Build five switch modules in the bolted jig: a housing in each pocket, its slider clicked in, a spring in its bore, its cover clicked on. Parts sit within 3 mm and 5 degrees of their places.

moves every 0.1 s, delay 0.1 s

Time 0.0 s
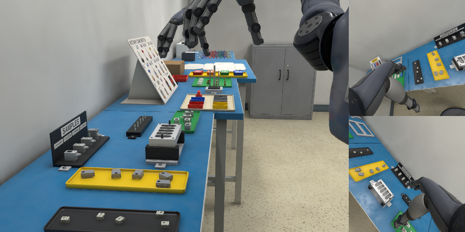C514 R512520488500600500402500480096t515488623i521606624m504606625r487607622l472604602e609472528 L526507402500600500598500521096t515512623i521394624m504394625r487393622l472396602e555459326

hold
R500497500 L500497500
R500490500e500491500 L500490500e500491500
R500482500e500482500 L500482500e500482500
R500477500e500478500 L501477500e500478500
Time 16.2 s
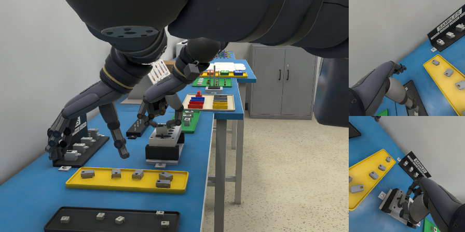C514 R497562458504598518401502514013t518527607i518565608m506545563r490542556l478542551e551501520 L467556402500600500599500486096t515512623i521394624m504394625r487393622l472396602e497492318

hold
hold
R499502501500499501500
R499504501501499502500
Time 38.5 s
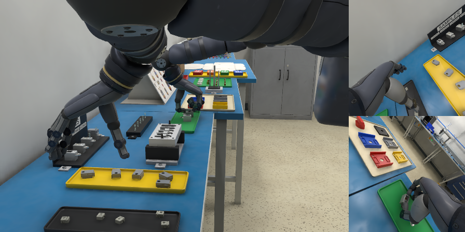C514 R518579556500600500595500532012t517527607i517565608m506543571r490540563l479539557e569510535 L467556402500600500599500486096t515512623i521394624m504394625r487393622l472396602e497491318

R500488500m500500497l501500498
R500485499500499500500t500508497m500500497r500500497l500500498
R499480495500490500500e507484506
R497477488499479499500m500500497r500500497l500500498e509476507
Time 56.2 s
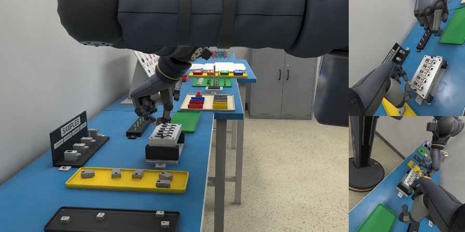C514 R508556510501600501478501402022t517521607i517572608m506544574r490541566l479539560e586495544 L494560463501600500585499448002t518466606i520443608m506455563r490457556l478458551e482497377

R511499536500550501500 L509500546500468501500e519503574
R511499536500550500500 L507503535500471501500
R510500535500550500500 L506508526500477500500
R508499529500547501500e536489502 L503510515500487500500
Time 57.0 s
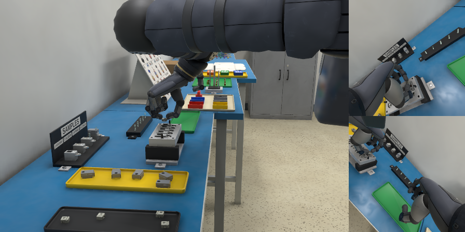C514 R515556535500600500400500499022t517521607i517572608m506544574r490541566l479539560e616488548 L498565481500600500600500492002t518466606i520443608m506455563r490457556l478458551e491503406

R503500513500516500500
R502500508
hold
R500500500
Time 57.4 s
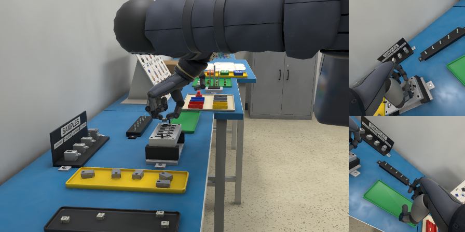C514 R516556539500600500401500513022t517521607i517572608m506544574r490541566l479539560e618488548 L498565482500600500600500491002t518466606i520443608m506455563r490457556l478458551e491503406

hold
hold
L501502499500498500500
R500500500 L502503498500496500500
hold
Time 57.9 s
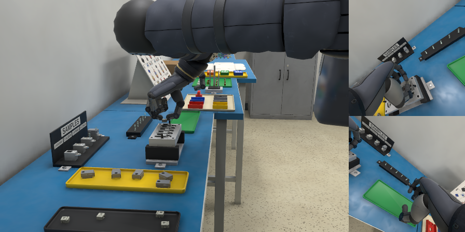C514 R516556539500600500401500513022t517521607i517572608m506544574r490541566l479539560e618488548 L498566481500600500600500494002t518466606i520443608m506455563r490457556l478458551e492503406

L500500499500499500500
hold
hold
L500501500
L500502500
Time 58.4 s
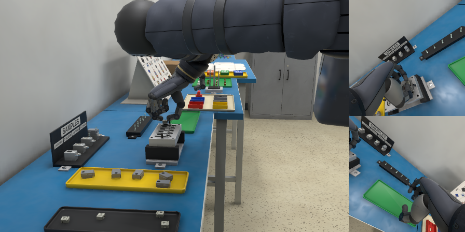C514 R516556539500600500401500513022t517521607i517572608m506544574r490541566l479539560e618488548 L498566481500600500600500495002t518466606i520443608m506455563r490457556l478458551e492504406

L501503500
L501504500
L500504499
L500503499
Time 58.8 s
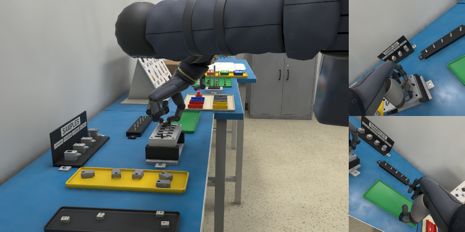C514 R516556539500600500401500513022t517521607i517572608m506544574r490541566l479539560e618488548 L498567481500600500600500495002t518466606i520443608m506455563r490457556l478458551e492504407

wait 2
L500500500
hold
Lt501494497i500507496
Lt500498499i500502499
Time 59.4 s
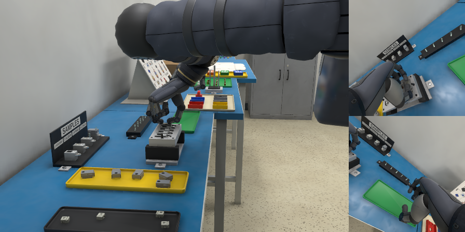C514 R516556539500600500401500513022t517521607i517572608m506544574r490541566l479539560e618488548 L498568481500600500600500495002t518466606i519443608m506455563r490457556l478458551e492505407

Lt500501500i500499500
Lt500502500i501498500
Lt500504500i500496500
L500500500500501500500t500505500i499492500m500501503r500501502l500501502
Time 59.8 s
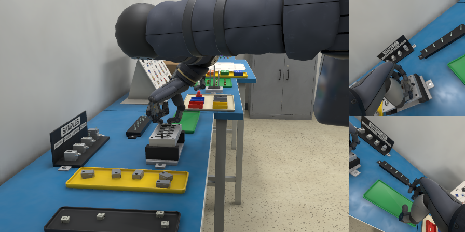C514 R516556539500600500401500513022t517521607i517572608m506544574r490541566l479539560e618488548 L498568481500600500600500495005t518468606i519441608m506455563r490457556l478458551e492505407

L500499500t500503500i499494500m500502507r500501504l500501503
L500496499i499496500m500502507r500503505l501502506
L500493499i499499500m500501507r500501506l500501504
L500488500m500500505l500500503
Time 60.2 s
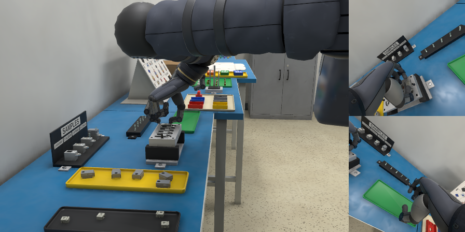C514 R516556539500600500401500513022t517521607i517572608m506544574r490541566l479539560e618488548 L498566481500600500600500494010t518471606i518435608m506457570r490460561l479460556e491504406

L499485498r500500504l500500502
L497491487500506500500m500499502
L493499475500514500500r500500502e484491468
L488502462500521500500m500500501l500500501e479490450
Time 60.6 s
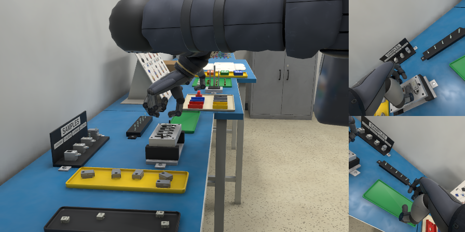C514 R516556540500600500401500513022t517521607i517572608m506544574r490541566l479539560e618489548 L497563476500600500599500484011t518471606i518435608m506456574r490460565l478460558e488501399

L486501453500526500500e479493434
L486501446500527499500e484492423
L485501443500527499500e492493416
Re499497500 L484500443500527500500l501501501e502492411
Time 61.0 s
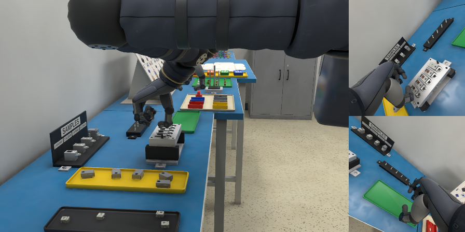C514 R516556539500600500401500513022t517521607i517572608m506544574r490541566l479539560e618489548 L490563453500600500585500447011t518471606i518435608m506457574r490459566l478460559e481497366

L484499443500528500500
L484501442500528499500
L484503443500527499500
L486504448500525500500e531494439
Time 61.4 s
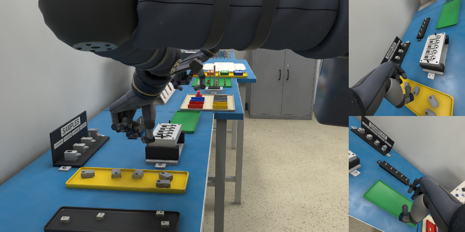C514 R516556539500600500401500513022t517521607i517572608m506544574r490541566l479539560e617488548 L484564428500600500556500417011t518471606i518435608m506457574r490459566l479461559e490495329

L487506454499522500500e529493452
L487508458499521500500e526497464
L488509460500521500500
L488509460500521500500
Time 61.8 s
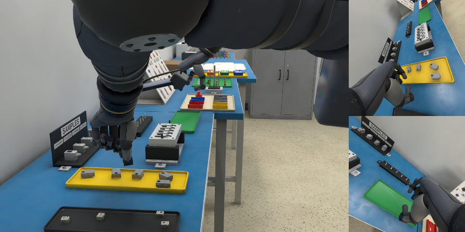C514 R516556539500600500401500513022t517521607i517572608m506544574r490541566l479539560e618488548 L478567409500600500527500404011t518471606i518435608m506457574r490459566l479461560e502494311

L489513461500523500500
L490517464500525500500e511514487
L492517471500524500500
L494518478500521500500
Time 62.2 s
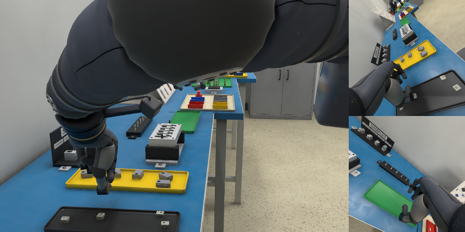C514 R516556539500600500401500513022t517521607i517572608m506544574r490541566l479539560e618488548 L474574393500600500493500400011t518471606i518435608m506457574r490459566l479461560e508499306

L496516486500514500500
L498513493
L500508497
L501504499
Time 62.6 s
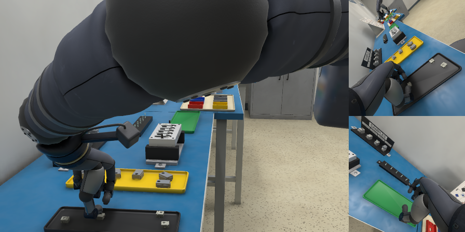C514 R516556539500600500401500513022t517521607i517572608m506544574r490541566l479539560e618488548 L473579389500600500480500402011t518471606i518435608m506457574r490459566l479461560e507501306

L500501500
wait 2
L499501500
L498502501
L498504501
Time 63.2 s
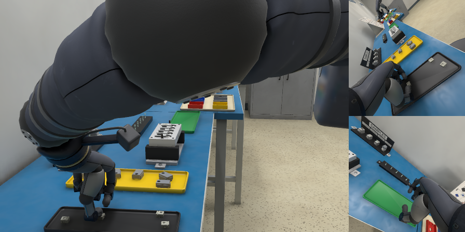C514 R516556539500600500401500513022t517521607i517572608m506544574r490541566l479539560e618488548 L472580389500600500480500402011t518471606i518435608m506457574r490459566l479461560e506501307

L499504501t500499500i500501500
L500504501t500495500i501505500
L501503500
L501502500i501505500
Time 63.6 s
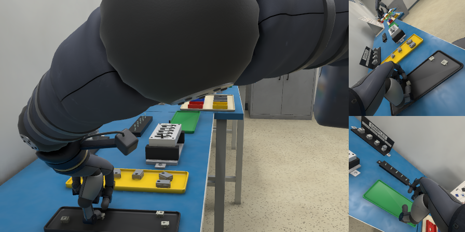C514 R516556539500600500401500513022t517521607i517572608m506544574r490541566l479539560e618488548 L472582390500600500481500402007t518469606i518437608m506457574r490459566l479461560e505501308

L500501500t500498500i500505500
Li500505500
Lt500498500i500505500
Lt500501499i500502499
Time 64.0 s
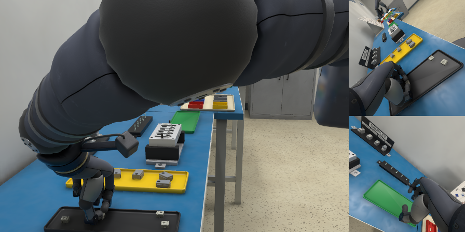C514 R516556539500600500401500513022t517521607i517572608m506544574r490541566l479539560e618488548 L472582390500600500481500402002t518466607i518442609m506457574r490459566l479461560e505502308

Lt501497498i501504497m500500498r500500499l500500499
Lt501494496i502506495m500500497r500500497l500500497
L500498500t500492496i501506496m500500497l501500497
L500494500t500491496i501508496m500500497r500500497
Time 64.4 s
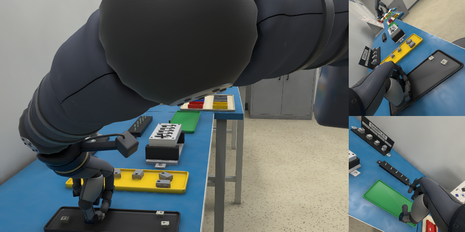C514 R516556539500600500401500513022t517521607i517572608m506544574r490541566l479539560e618488548 L472582390500600500481500402002t518467606i519443608m506457572r490460564l479461558e505502308

L500489500m500500497r500500497l501499498
L501486500m500500497l500500498
L502482504500503500500m500500497r500500497l500500498
L503478509500509500500m500500497r500500497l500500498
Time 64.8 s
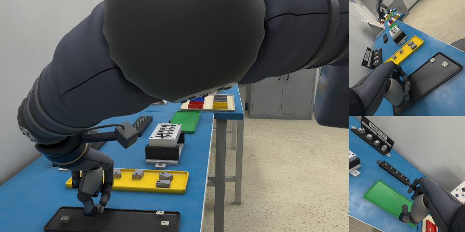C514 R516556539500600500401500513022t517521607i517572608m506544574r490541566l479539560e618488548 L472577390500600500480500402002t517467607i518443608m507457568r490460561l479461555e506500307

L506476521500515500500
L510477534500520500500m500500497r500499497l500499498
L513479545499522500500e470490537
L515482551499523500500e468488545
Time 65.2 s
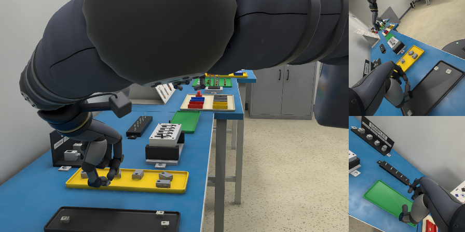C514 R516556539500600500401500513022t517521607i517572608m506544574r490541566l479539560e618488548 L475567401500600500457500410002t517467607i518443608m507456565r491459558l479460553e497498317

L517487554500523500500m500499498r499499499l500499499e469493551
L518491555500522500500e473496554
L518493555501522500500e476499560
L517496555501523500500m500499500r500499499l500499499e481501563
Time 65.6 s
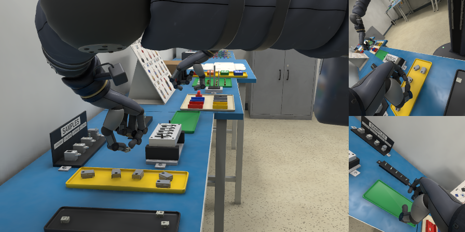C514 R516556539500600500401500513022t517521607i517572608m506544574r490541566l479539560e617488548 L483562425500600499429499430002t517467607i518443608m507456563r490458557l478459551e485495341

L517497556500523500500e486501568
L518499556500522500500e492504569
L518499555501522500500e498506571
L517501554500523500500e506506571
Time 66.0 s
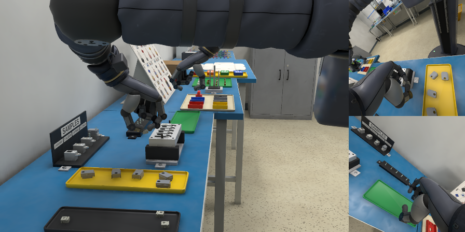C514 R516556539500600500401500513022t517521607i517572608m506544574r490541566l479539560e617488548 L490561449500600500409500459003t517467607i518443608m507455563r490458556l478458551e481497371

L516500550500523500500e512506570
L514500544500522500500
L511502535501520500500
L508508525501516501500
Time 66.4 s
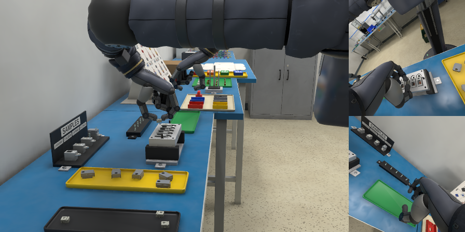C514 R516556540500600500401500513022t517521607i517572608m506544574r490541566l479539560e617488548 L497561470501600500400501492003t517467607i518443608m507455563r490458556l478458551e488500399

L505511515500510501500
L502511506
L500508501500501500500
hold
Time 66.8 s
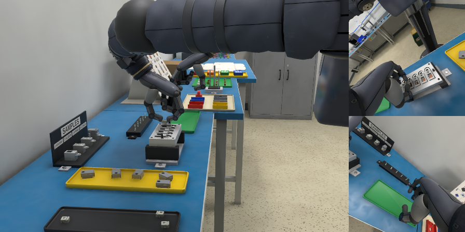C514 R516556539500600500401500513022t517521607i517572608m506544574r490541566l479539560e617488548 L499565476500600500400500505003t517467607i518443608m507455563r490458556l478458551e492504407

hold
L500500500500500501500
L500501500500501502500
L500502500499501503500
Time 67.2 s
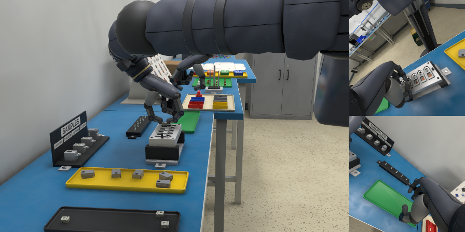C514 R516556539500600500401500513022t517521607i517572608m506544574r490541566l479539560e617488548 L499566476499600500400499505003t517467607i518443608m507455563r490458556l478458551e492503407

L500503500499501503500
L500504500
L500504500
L500504499
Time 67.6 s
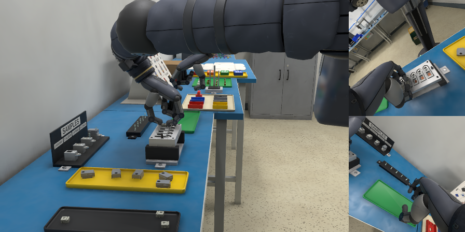C514 R516556539500600500401500513022t517521607i517572608m506544574r490541566l479539560e617488548 L498567476496600499400496506003t517467607i518443608m507455563r490458556l478458551e492504408

hold
hold
L500501500
Lt501493496i501506497
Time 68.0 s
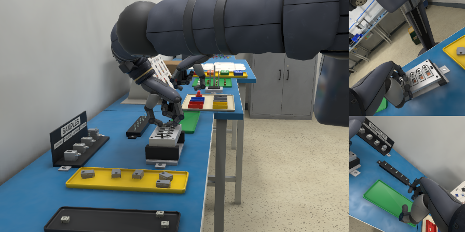C514 R516556539500600500401500513022t517521607i517572608m506544574r490541566l479539560e617488548 L498568476496600499400496506003t517467607i518443608m507455563r490458556l478458551e492504407

Lt500498499i500502499
Lt500501500i500499500
Lt500502500i500498500
Lt500504500i500496500
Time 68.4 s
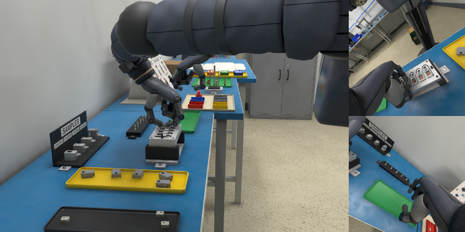C514 R516556539500600500401500513022t517521607i517572608m506544574r490541566l479539560e617488548 L498568476496600499400496506003t517467607i518443608m507455563r490458556l478458551e492504408

Lt500505500i499495500
Lt500505500i499491500m500501505r500500503l500502504
L500497500t500503500i499492501m500500506r500501504l500501503
L500493500t500499500i499493501m500500506r500502507l501502506e500492499
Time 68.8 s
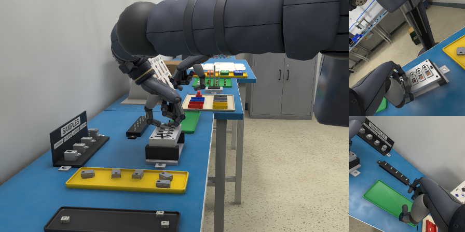C514 R516556539500600500401500513022t517521607i517572608m506544574r490541566l479539560e617488548 L498568476496600499400496507012t517473607i518436607m507456565r490458557l478459552e492504407

Re500501500 L500487500i500499500m500500506r500501504l500500503
L501484498i500502500r500500504l500500503
L501491487m500501504r500500502l500500502
L500498474500499499500r500500502e485492472
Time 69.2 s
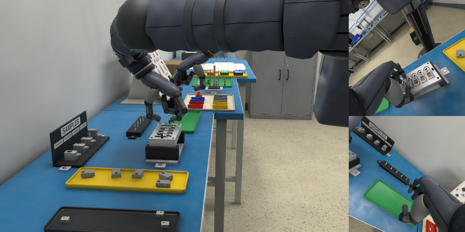C514 R516556539500600500401500513022t517521607i517572608m506544574r490541566l479539560e618488548 L499563475496600499400496507012t517471607i517434608m507456572r490459563l478460557e490501404

L500503460500498499500r500500502
L500501452r500500502l501500501
L501500446500498499500e484496446
L502500443r500501501e488495443
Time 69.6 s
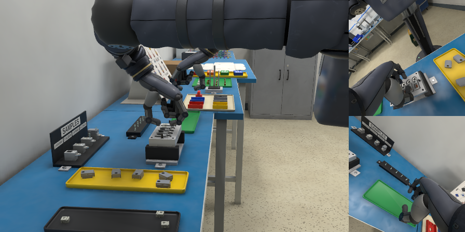C514 R516556539500600500401500513022t517521607i517572608m506544574r490541566l479539560e617488548 L499563457497600499400497505010t517471607i517435608m507456574r490459565l479460558e483498383

L502501442500499499500l500501501e493495441
L501501442500498499500e498495440
Re500502500 L501501441500498499500e502498442
L502503442e506501444
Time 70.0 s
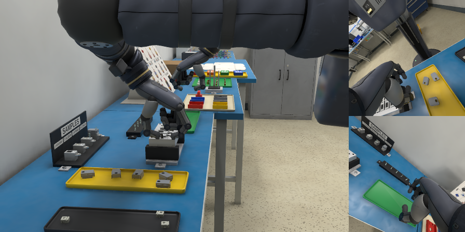C514 R516556539500600500401500513022t517521607i517572608m506544574r490541566l479539560e618489548 L500564432497600500400497501010t517471607i517435608m507456574r490460566l479461560e482496357

L502506442500499499500e511500444
L501509442500498498500e515502446
L501510444499498499500
L501513447499499499500
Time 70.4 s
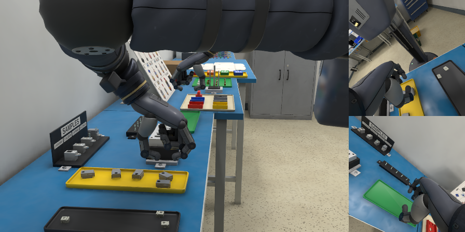C514 R516556539500600500401500513022t517521607i517572608m506544574r490541566l479539560e618488548 L500566406499600501400499499010t517471607i517435608m507456574r490460566l479461560e488497333

L501516453500499499500
L501517461
L501518471499499500500
L500518480499499500500
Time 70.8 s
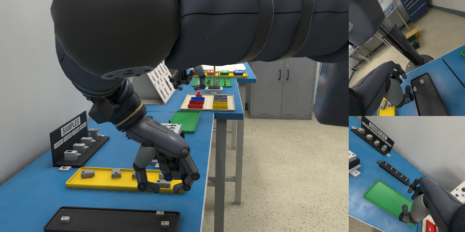C514 R516556539500600500401500513022t517521607i517572608m506544574r490541566l479539560e618488548 L501574387500600501400500498010t517471607i517435608m507456574r490460566l479461560e496501318

L500515489
L500511495
hold
L500502500
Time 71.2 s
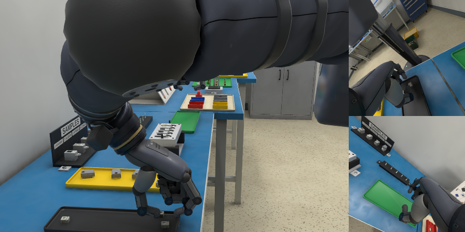C514 R516556539500600500401500513022t517521607i517572608m506544574r490541566l479539560e618488548 L501580382500600500400500497010t517471607i517435608m507456574r490460566l479461560e498502316

Le499498501
hold
hold
L499503500500499500500
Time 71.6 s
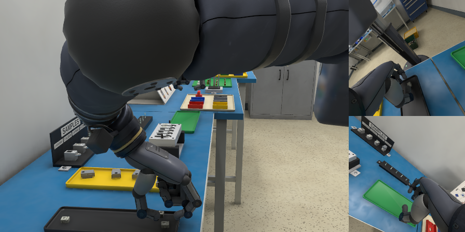C514 R516556539500600500401500513022t517521607i517572608m506544574r490541566l479539560e617488548 L501580382500600500400500497010t517471607i517435608m507456574r490460566l479461560e497502317

L498506500t500496500i500505500
L499506500t500495500i501505500
L500504501i501505500
L500502501i501505500
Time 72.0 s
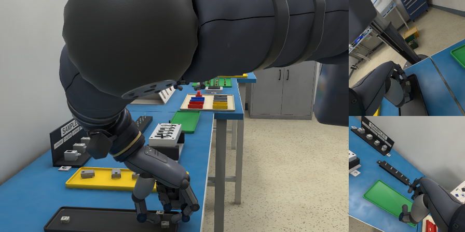C514 R516556539500600500401500513022t517521607i517572608m506544574r490541566l479539560e617488548 L500582382500600500400500496005t517467607i518439608m507456574r490460566l479461560e497503317

Li500505500
Lt500499500i500505500
Lt500501499i500501499
Lt501498497i501503497m500500499r500500498l500500499
